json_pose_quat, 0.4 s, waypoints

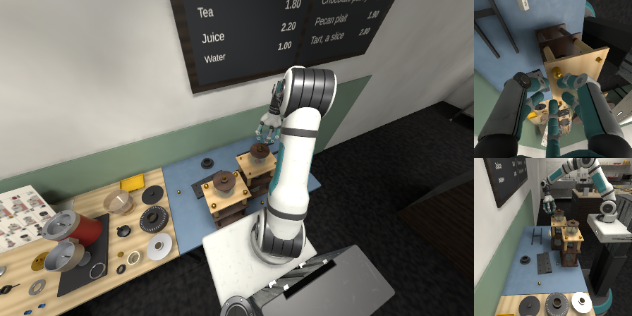R 491 -235 363, -19 32 -93, -40 84 37, 33, tips 0 -24 146, 23 -7 146, 14 20 146, -14 20 147, -24 -8 147. Base. Head -25 52. Camera 10 153 972, 56 -26 -79, -42 -91 0
{"arm": {"position": [0.491, -0.235, 0.363], "rotation": [0.057, 0.220, -0.957, -0.178], "gripper": 0.033, "thumb": [0.000, -0.024, 0.146], "index": [0.023, -0.007, 0.146], "middle": [0.014, 0.020, 0.146], "ring": [-0.014, 0.020, 0.147], "little": [-0.024, -0.008, 0.147]}, "base": [0.000, 0.000, 0.000], "head": [-0.436, 0.907]}

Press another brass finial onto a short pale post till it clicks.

{"arm": {"position": [0.550, -0.182, 0.357], "rotation": [0.068, 0.277, -0.943, -0.173], "index": [0.023, -0.008, 0.147], "middle": [0.014, 0.019, 0.146]}}
